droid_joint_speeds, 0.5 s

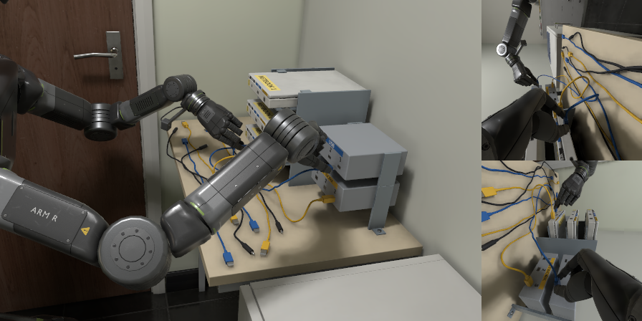R joints 80 31 -41 70 83 -60 -85, 735 -169 157, 75 8 -66, -3 100 8, 4, tips 13 32 126, 16 58 127, 6 44 65, -10 43 57, -22 42 52. L joints 57 31 -32 100 62 -59 -70, 639 107 83, 77 -8 -63, 4 100 -8, 3, tips 12 -33 125, 16 -59 127, 6 -45 64, -10 -43 57, -21 -41 52. Torso joints 164. Base. Camera 330 -893 576, 27 85 -46, 96 -28 4

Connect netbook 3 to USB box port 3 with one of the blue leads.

[0.03, -0.05, 0.04, -0.14, 0.09, -0.04, -0.09, 1.00, 0.000, 0.003, -0.001, 0.000, -0.002, -0.002, 0.000, 0.001, -0.002, 0.000, -0.002, 0.003, 0.001, -0.001, 0.003, -0.04, 0.01, 0.03, -0.01, 0.05, 0.08, -0.09, 1.00, 0.002, -0.007, -0.002, 0.001, 0.003, -0.001, 0.000, 0.000, 0.000, 0.000, 0.002, 0.000, -0.001, 0.000, 0.002, 0.000, 0.000, 0.000, 0.000]
